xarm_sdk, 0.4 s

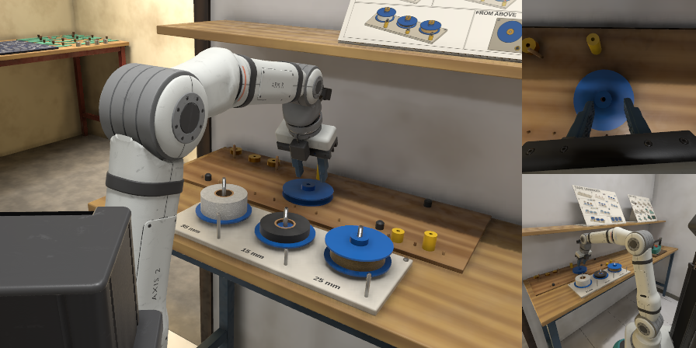R 518 -320 60, 35 -23 -91, -54 -84 0, 43. Base. Camera -397 -123 438, 92 -9 -38, -9 -100 3
arm.set_servo_cartesian([518.3, -320.4, 60.0, 179.7, -24.8, -32.7])
arm.set_gripper_position(332)
base.move(0.0, 0.0, 0.0)

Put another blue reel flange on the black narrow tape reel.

arm.set_servo_cartesian([535.5, -318.0, 56.5, 180.0, -24.6, -32.5])
base.move(0.4, 0.0, 0.0)
